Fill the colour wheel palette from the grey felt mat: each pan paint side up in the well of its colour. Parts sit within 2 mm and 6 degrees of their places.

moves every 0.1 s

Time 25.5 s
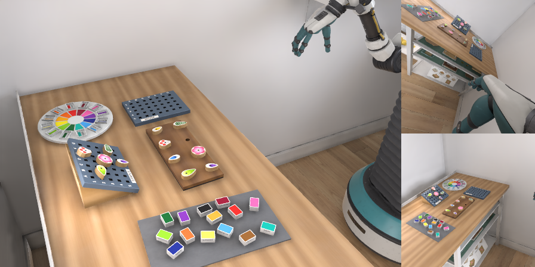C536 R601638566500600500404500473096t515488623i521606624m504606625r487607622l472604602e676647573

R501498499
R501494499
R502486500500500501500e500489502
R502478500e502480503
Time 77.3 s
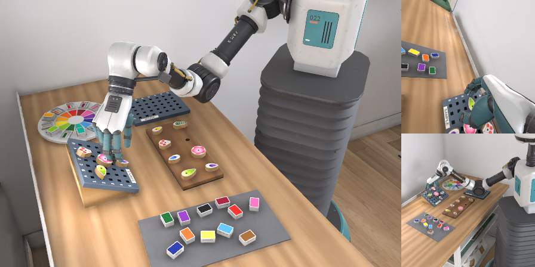C536 R456645427500600501476500403040t515519624i524574625m506575625r490540566l479539559e502638504

R541501459499482500500
R541502459500482500500
R540502460500482500500
R539503460500481500500
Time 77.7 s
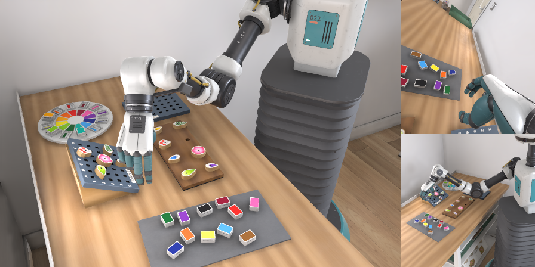C536 R473647410500600501503501400040t515519624i524574625m506575625r490540566l479539559e512635491

R539504460500480500500
R537505463499481500500
R535506466499481500500
R530508470499480500500
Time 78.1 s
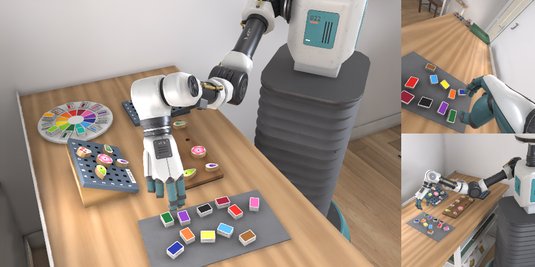C536 R486650396500600501528501404040t515519624i524574625m506575625r490540566l479539559e520626480

R525510475500481500500
R518514483500483500500
R512519490499486500500
R505525496499492500500
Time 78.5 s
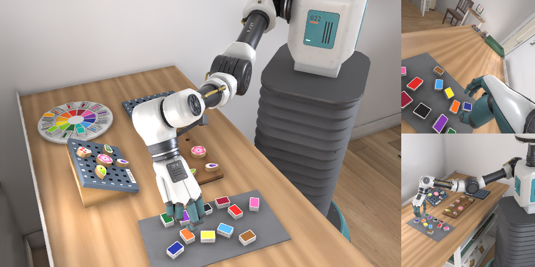C536 R494658388500600500552500415040t515519624i524574625m506575625r490540566l479539559e522615474

R502527500
R501523502
R501516502
R501508501
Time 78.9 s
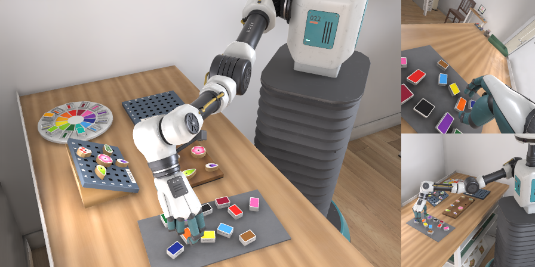C536 R494667388500600500553500415040t515519624i524574625m506575625r490540566l479539559e521615474

R501502501
hold
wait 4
R501499502
hold
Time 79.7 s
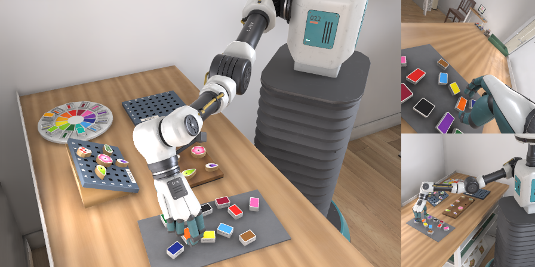C536 R494668388500600500553500415040t515519624i524574625m506575625r490540566l479539559e521615474

hold
hold
R503498503500499500500
R503499504
R502503503
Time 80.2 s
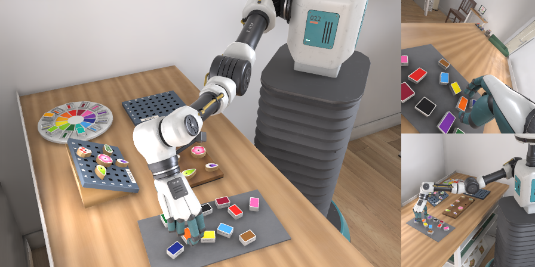C536 R494668388500600500554500416040t515519624i524574625m506575625r490540566l479539559e521616474

R502506502
R502506501
R502504501
R502501501
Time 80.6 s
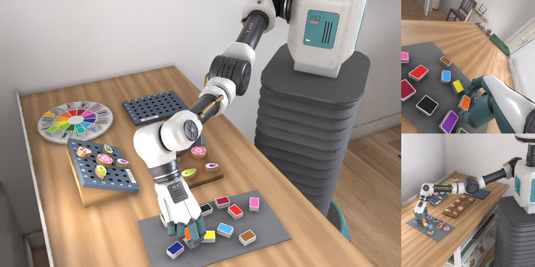C536 R494671388500600500554500416040t515519624i524574625m506575625r490540566l479539559e521616474

hold
hold
hold
Rt500505500i500496500m500495500
hold
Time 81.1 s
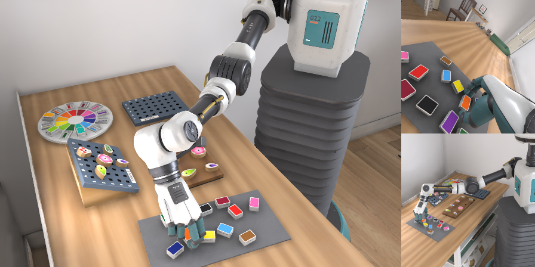C536 R494671388500600500554500416036t515521624i524572625m506572626r490540566l479539559e521616474

Ri500496500m500495500
Rt500504500i500496500m500496500
Rt500504499i500499500m500498499
Rt501510498i499496499m500495498r500500498l500501498
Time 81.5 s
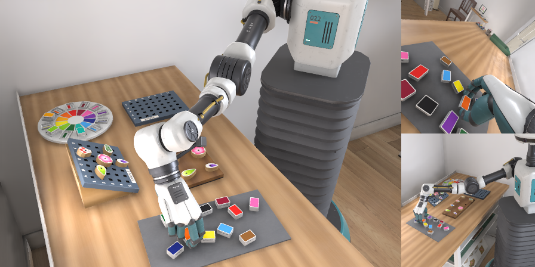C536 R494671388500600500554500416030t515525624i524569625m506569625r490540566l479539559e521616474

Rt501516496i499494498m500493497r500500497l501500497
Rt501514497l501500497
R501492502t501514497i499493499m500492498r500500497l501501498
R501481502t501513497r500500497l500500498
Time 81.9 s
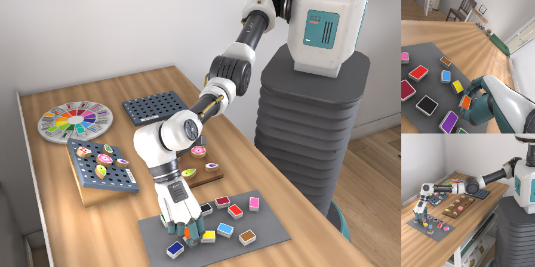C536 R494670388500600500554500416027t515526624i523569625m507568625r491540562l479540556e521616474

R501471502500502500500l500500498
R501465503500505500500t500511497i500494499m499493498r500500497l500500498
R498468506500510500500t500509498i500495499m499495498l500501498
R493476511500515500500t500508498i500496499r499500497l500501498
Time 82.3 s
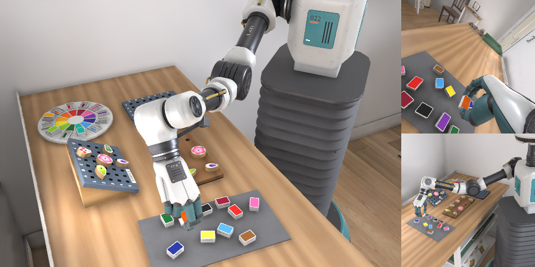C536 R493657390500600500544500410028t515526624i524568625m506568625r491540559l479540553e522620476

R488484517501518500500t500507498i499497499m500496498r499501498l500501498
R484487522500519500500t500507499m500496499
R481488525500519500500r500501499l500501499
R478490528500519500500t501510498i500496499r500501499
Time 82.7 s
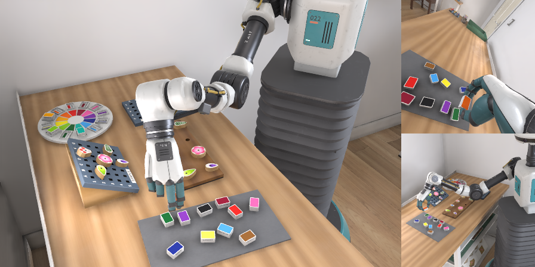C536 R485652399500600500518500402028t515525624i523568625m506568625r490541557l478541551e522631482

R475491530501518500500m500495499
R474492532501518500500r500501499
R473492534500519500500t500509498r500501499
R472493536500519500500
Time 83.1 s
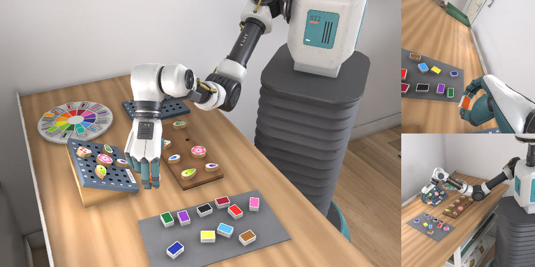C536 R473650413500600500490500400028t515525624i524569625m506568626r490542556l478541551e517638491

R471494537500519500500t500508498r500501499
R470494538501519500500
R469495539501519500500t500507499i500497500
R468495539500519500500
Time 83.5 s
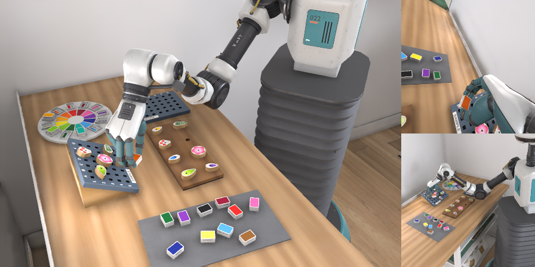C536 R460648428500600500463500407028t515525624i524568625m506568625r490543556l478541551e509643502

R468495539500519500500
R468495540500519500500
R468496541500519501500t501506499m500497499r500500501
R467497541501519501500t500505499i500498499r500500502l500500501
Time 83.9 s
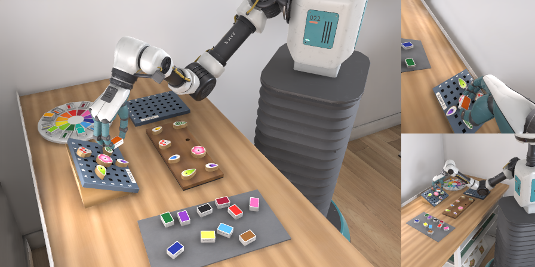C536 R445647445500600500439500421028t515525625i524568625m506568625r490543556l478541551e499644517

R467497540501519500500t500504499i500499499m500498499r500499503l501499502
R467498540500519500500r500499503l501499503
R467499541500519500500
R468498541500519500500t501507499i499497500m500496499
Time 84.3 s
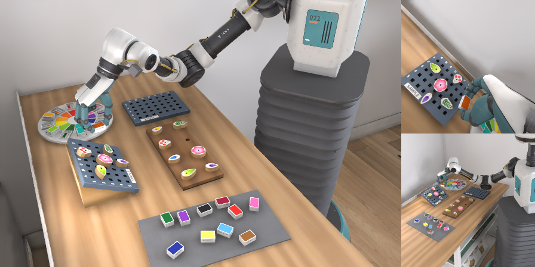C536 R430647462501600500419500441029t515525624i524569625m507568625r490542560l479540554e490640532

R468498541500519501500t501510498i499496500m500495499r500500499l500500499
R468499540501519501500r500501498l500501498
R468500539501519500500r500501497
R468500539500519500500t500508498l500501498
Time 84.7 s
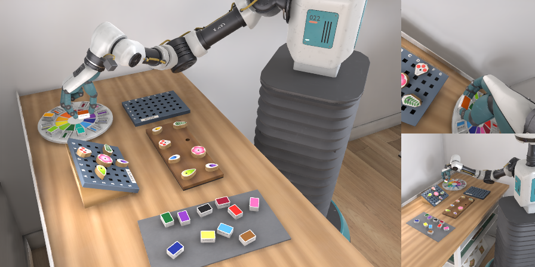C536 R415647478501600500406500466028t515525624i524569625m507568626r490543557l478541552e484634544

R469500539500519501500t500506499i500497499m499496499l500500499
R470501539500519501500t500505499r499500500
R471502537500519500500i500498499m500497499r499499501l500499501
R471502536500519500500t500505499i500498500m500497499r500499502l501499502
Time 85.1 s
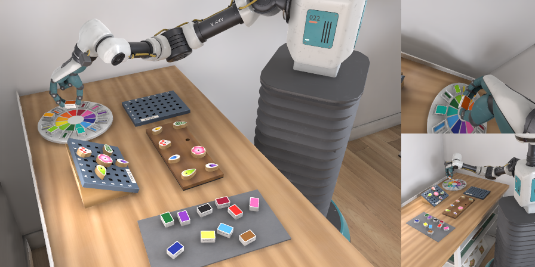C536 R402649494501600500400501493029t515525624i524568625m506568626r490542557l478541552e480627552

R473502534500519501500
R475503533501519501500t500506499
R475504532501519500500
R477505529500519500500t500505499
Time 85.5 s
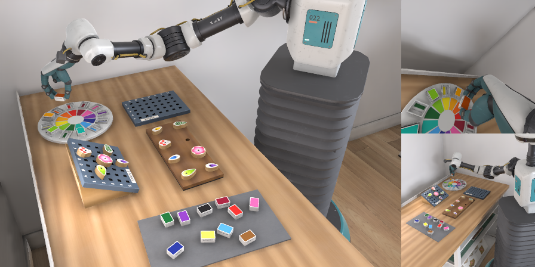C536 R391651506500600500402500518029t515525624i524569626m506568626r490542559l479540553e479625548

R480506526500520501500r500500501l500500501
R483507522501519501500t500504499
R488508517501518500500m500498499r500500501
R492509512500518500500i500499499r500500501l500500501
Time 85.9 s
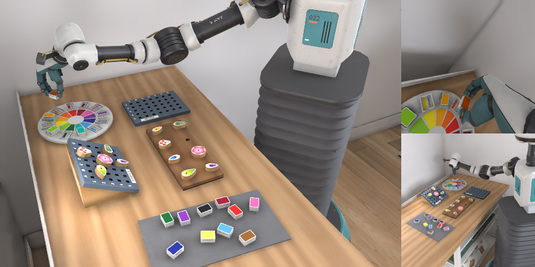C536 R382655516501600500412501547029t515524624i524568626m506568626r490542560l478540554e478623538

R497513507500514501500t500505499i500498499
R500521502t500507499m500497499
R502522501t501509499i499496500m500495499r500500499l501500499
R503518500t501510498i499496499r500501497l500501498
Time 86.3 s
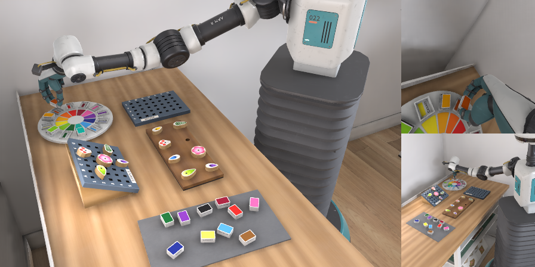C536 R381664517500600500417500555028t515525624i524569625m506568626r490542560l479540554e479623532

R503511501
R502505501t500507498l500501498
Rt500506499i500497500m500496499
Rt500505499l501500500
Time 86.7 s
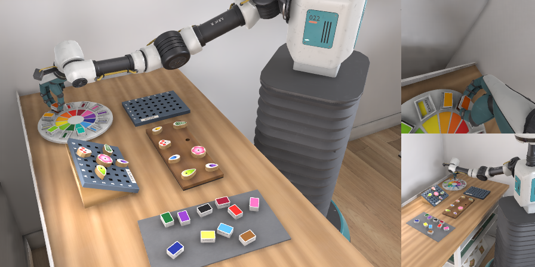C536 R381667517500600500416500555028t515525624i524568625m507568626r490543558l478541552e479624531

Rt500506499r499500501
Ri500498499m499497499
Rt500505499r500499501l500499501
Rt500504499m500498499r500499502l500499502
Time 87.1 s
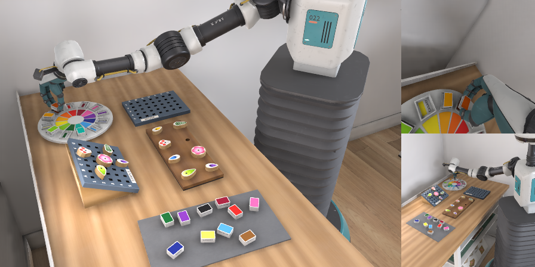C536 R381667517500600500416500555028t515525624i524568625m506568626r490542559l479541553e479624531

hold
Rt501506499m500497499
Rt501509499i499497500m500496499r500500499l501500500
R503498500t501510498r500501498l500501498
